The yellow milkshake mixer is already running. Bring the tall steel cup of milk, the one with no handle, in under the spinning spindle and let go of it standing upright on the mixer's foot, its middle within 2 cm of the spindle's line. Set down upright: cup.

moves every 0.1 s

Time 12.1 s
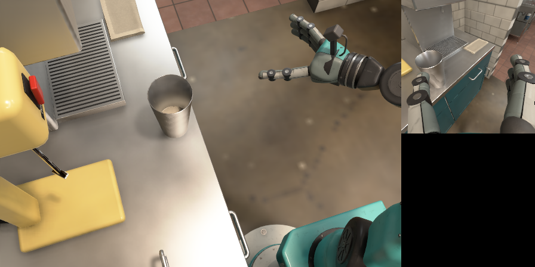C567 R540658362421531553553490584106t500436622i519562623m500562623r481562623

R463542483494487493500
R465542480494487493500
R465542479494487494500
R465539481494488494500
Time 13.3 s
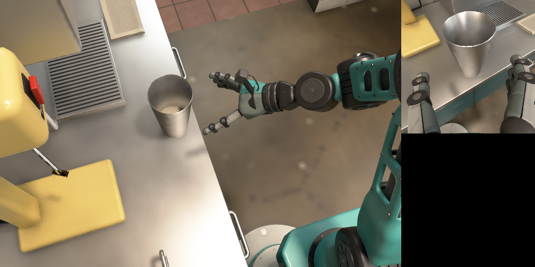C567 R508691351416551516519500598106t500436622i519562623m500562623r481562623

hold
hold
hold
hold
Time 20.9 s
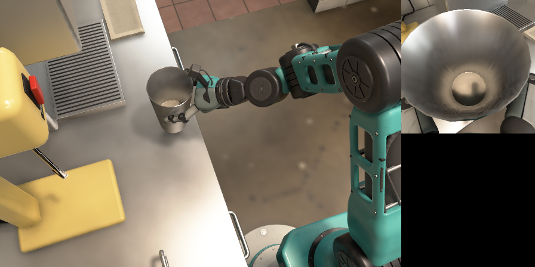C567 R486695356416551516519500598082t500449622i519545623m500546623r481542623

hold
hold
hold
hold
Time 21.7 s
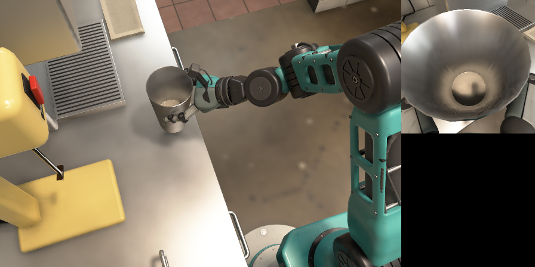C567 R485695356416551516519500598082t500449622i519545623m500546623r481542623

hold
hold
hold
hold
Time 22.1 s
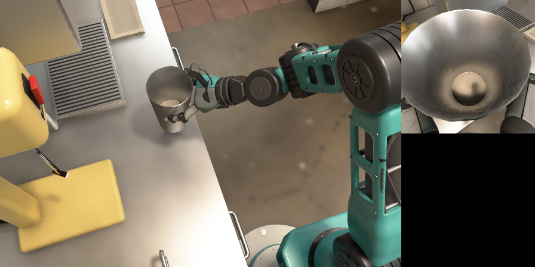C567 R485695356416551516519500598082t500449622i519545623m500546623r481542623

R498499498
R495499495
R490499490
R486499486500501500500
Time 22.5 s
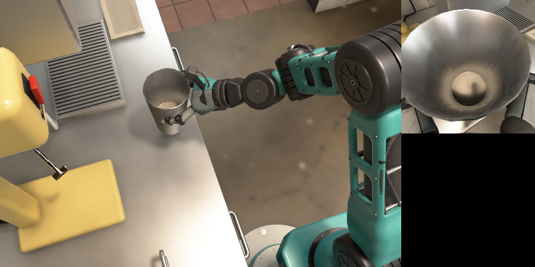C567 R483695354416551516519500598082t500449622i519545623m500546623r481542623

R482499481501501499500
R480499479502501498500
R477498477504501497500
R476497476505501495500
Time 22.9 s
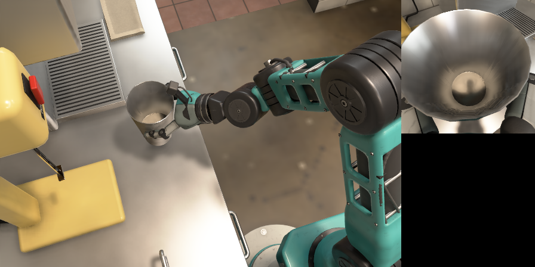C567 R475695346417553519520496598082t500449622i519545623m500546623r481542623

R475496474506501493500
R474497474507501492500
R473497472508501492500
R473498473508502493500
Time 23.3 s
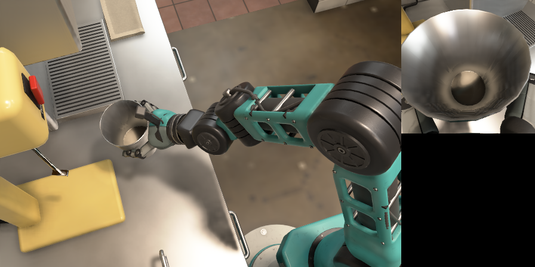C567 R463694335424560526521485597082t500449622i519545623m500546623r481542623

R472497472506502495500
R472499472504501496500
R473499473503501498500
R474499473
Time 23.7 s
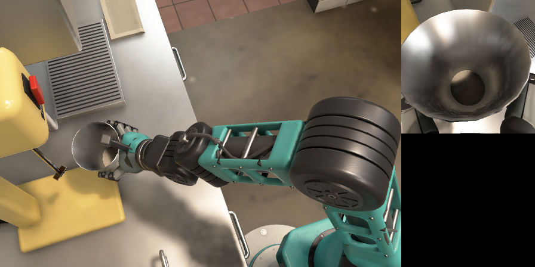C567 R453693325428562531521477595082t500449622i519545623m500546623r481542623

R477499476
R479500479500501500500
R482500483499501501500
R486500486498501503500
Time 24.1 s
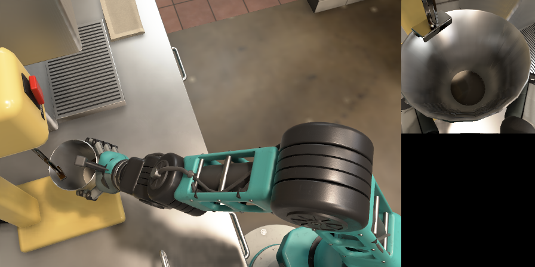C567 R442693315428562532523477595082t500449622i519545623m500546623r481542623

R490501490496500505500
R492501492494500507500
R494502494492500507500
R495503494492500508500
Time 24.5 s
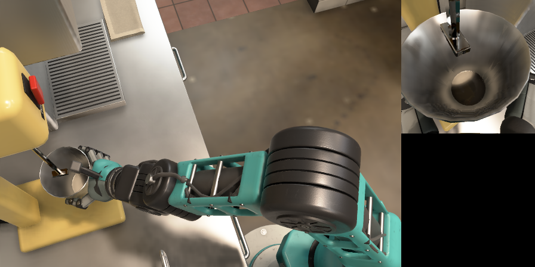C567 R438694311423557528525487596082t500449621i519545623m500546623r481542623

R495504495493500508500
R495505495493500507500
R497504497495500505500
R499504498497500503500
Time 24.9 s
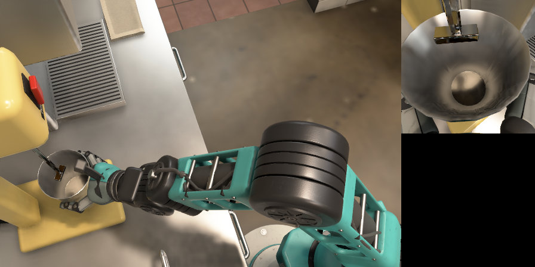C567 R436696309418552523526499597082t500449622i519545623m500546623r481542623

R500503499
R500503500
hold
hold
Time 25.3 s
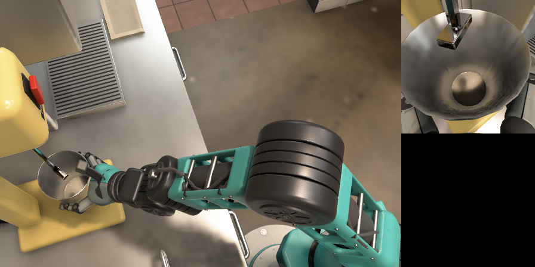C567 R436697309417551522526500597082t500449621i519545623m500546623r481542623

hold
hold
hold
hold
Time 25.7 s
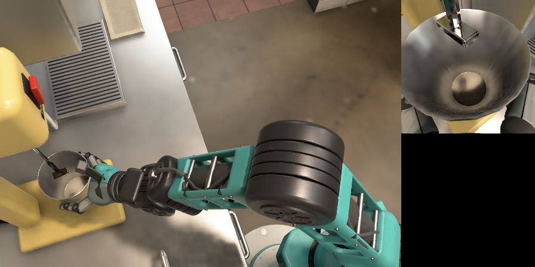C567 R436697309417551522526500597082t500449621i519545623m500546623r481542623

hold
Rt500524500i500487500m500487500r500487499
R500501500t500508501i500495500m500496500r500495500
Rt500499500i500501500m500501500r500501500
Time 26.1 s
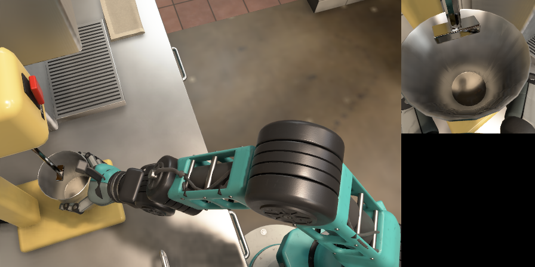C567 R436697309417551522526500597083t500448621i519545623m500546623r481542623

hold
R501500500i500501500m500501500r500501500
Rt500500501i500501500m500501500r500501500
Rt500498500i500503500m500503500r500503500
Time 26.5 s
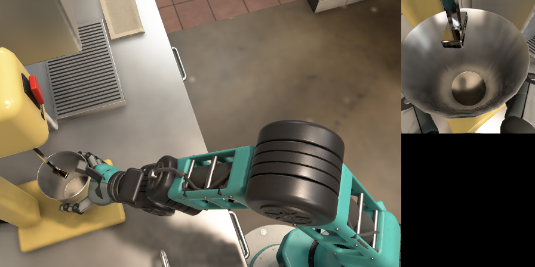C567 R436697309417551522526500597087t500446621i519547623m500548623r481543623

R502500499t500496500i500507500m500506500r500509500
R506499498t500494500i500509500m500509500r500512500
R511498497t500493500i500510500m500509500r500511500
R520496495t500495501i500507501m500509500r500509500
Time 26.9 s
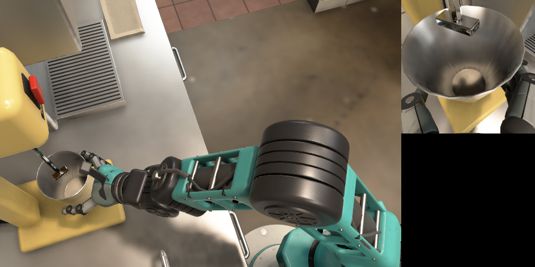C567 R438697308417551522526500597102t500440621i519557623m500557623r481555623

R528493493t500495500i500506500m500506500r500508500
R535489492t500497500
R538487491
R538486491
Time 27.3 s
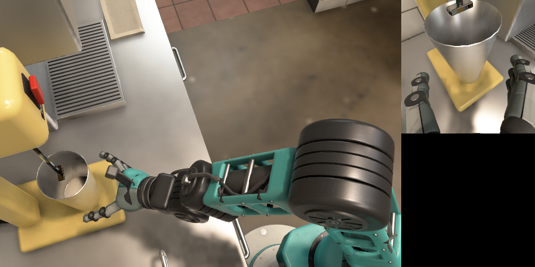C567 R450693305417551522526500597106t500436621i519562623m500563623r481563623

R535485491
R527488493
R519491495
R509495498
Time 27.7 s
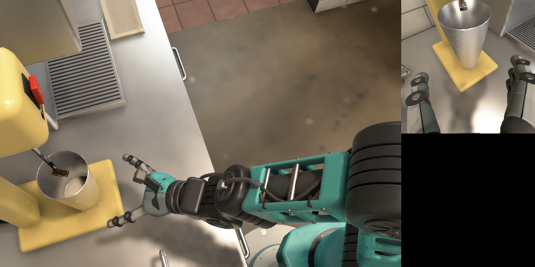C567 R464687301417551522526500597106t500435621i519563623m500563623r481563623

hold
hold
hold
hold
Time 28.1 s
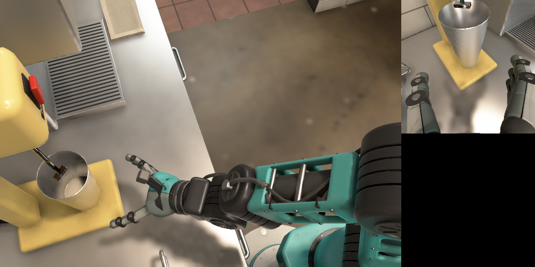C567 R465687301417551522526500597106t500435621i519563623m500563623r481563623

hold
hold
hold
hold
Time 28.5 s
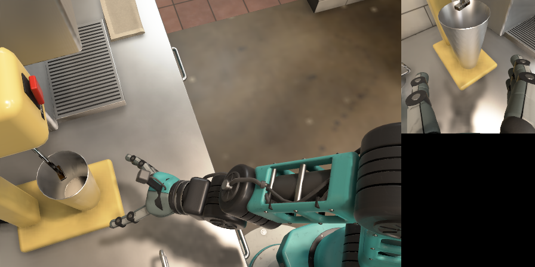C567 R465687301417551522526500597106t500435621i519563623m500563623r481563623

hold
hold
hold
hold
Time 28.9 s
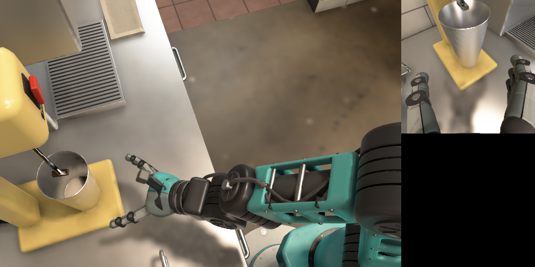C567 R465687301417551522526500597106t500435621i519563623m500563623r481563623

hold
hold
hold
hold
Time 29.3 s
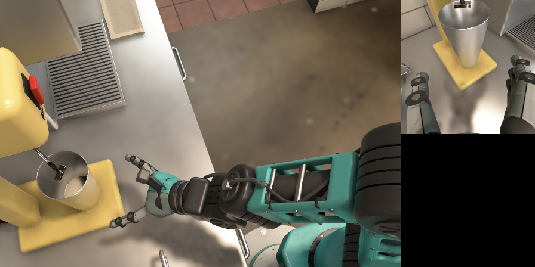C567 R465687301417551522526500597106t500435621i519563623m500563623r481563623

hold
hold
hold
hold
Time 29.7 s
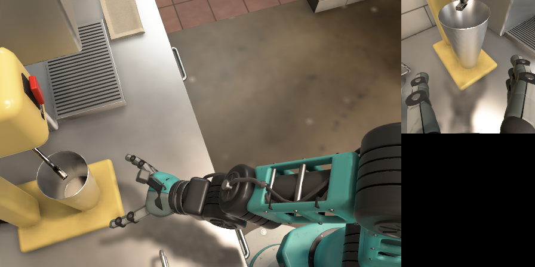C567 R465687301417551522526500597106t500435621i519563623m500563623r481563623

hold
hold
hold
hold
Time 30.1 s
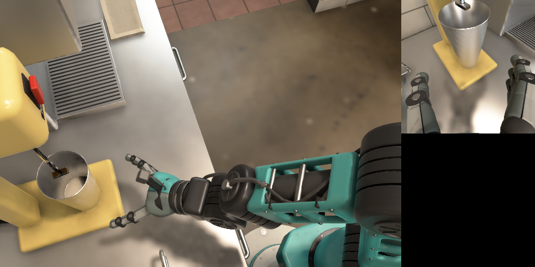C567 R465687301417551522526500597106t500435621i519563623m500563623r481563623

hold
hold
hold
hold
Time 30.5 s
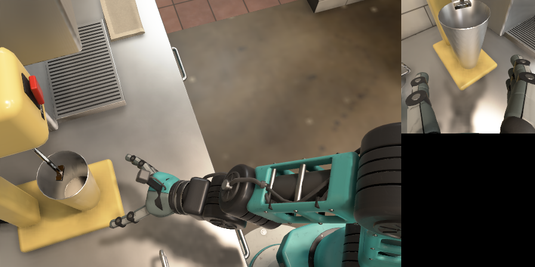C567 R465687301417551522526500597106t500435621i519563623m500563623r481563623

hold
hold
hold
hold
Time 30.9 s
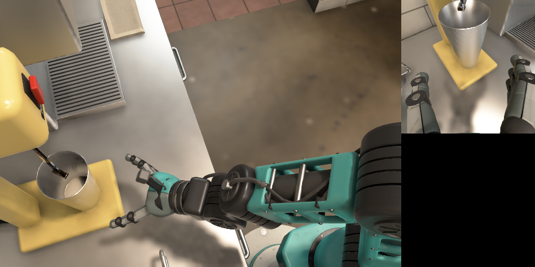C567 R465687301417551522526500597106t500435621i519563623m500563623r481563623

hold
hold
hold
hold
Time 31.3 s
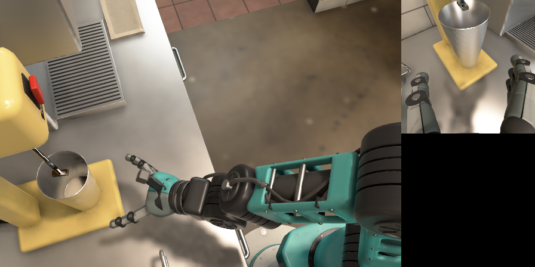C567 R465687301417551522526500597106t500435621i519563623m500563623r481563623

done
